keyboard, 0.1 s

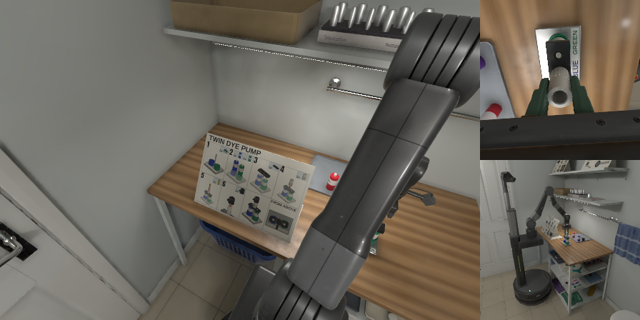R 435 633 414, 0 100 0, -45 0 -89, 27. Base. Head 29 43. Camera 781, 0 68 73, 100 0 0

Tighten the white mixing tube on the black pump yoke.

> e12 x14
